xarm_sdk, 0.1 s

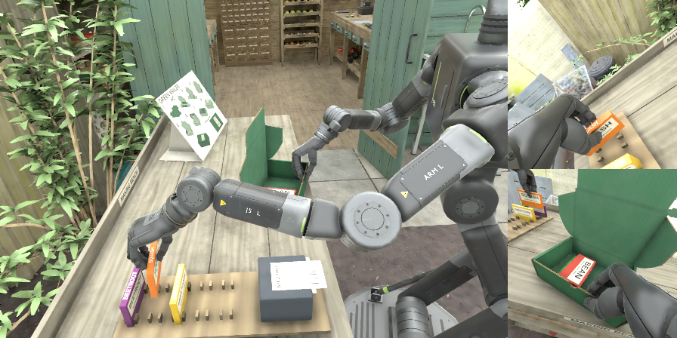R 410 -34 919, -7 42 -90, 98 19 1, 0, tips 16 39 124, 22 52 126, 4 50 125, -12 47 121, -28 49 109. L 658 471 997, 14 4 -99, -94 -30 -15, 9, tips 16 -32 124, 21 -58 126, 4 -56 126, -13 -54 121, -27 -54 109. Base. Camera 264 904 1519, 28 -81 -51, -96 -29 -5
right.set_servo_cartesian([409.6, -34.2, 919.3, 179.2, -25.3, 101.1])
right.set_gripper_position(0)
right.move_thumb(16.3, 39.2, 123.9)
right.move_index(22.4, 51.7, 125.6)
right.move_middle(4.5, 49.8, 125.0)
right.move_ring(-12.0, 47.1, 121.1)
right.move_little(-27.9, 48.7, 108.7)
left.set_servo_cartesian([658.4, 471.5, 996.6, -171.6, -0.1, -72.2])
left.set_gripper_position(83)
left.move_thumb(16.5, -32.4, 124.2)
left.move_index(20.7, -57.7, 126.0)
left.move_middle(3.7, -56.0, 125.6)
left.move_ring(-12.6, -53.8, 121.3)
left.move_little(-27.2, -54.3, 109.3)
base.move(0.0, 0.0, 0.0)

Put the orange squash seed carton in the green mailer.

right.set_servo_cartesian([407.3, -33.2, 911.7, 179.8, -25.0, 100.8])
right.move_thumb(18.0, 74.1, 104.9)
right.move_index(17.9, 28.5, 113.5)
right.move_middle(4.5, 42.9, 121.0)
right.move_ring(-11.4, 43.6, 119.5)
right.move_little(-28.0, 48.7, 108.7)
left.set_servo_cartesian([647.0, 426.6, 1016.1, -172.7, 0.1, -77.1])
left.set_gripper_position(0)
left.move_thumb(16.2, -44.0, 120.7)
left.move_index(20.3, -51.2, 123.6)
left.move_middle(4.0, -54.0, 124.5)
left.move_ring(-12.6, -52.9, 121.3)
left.move_little(-26.9, -53.7, 108.7)
base.move(0.0, -0.1, 0.0)
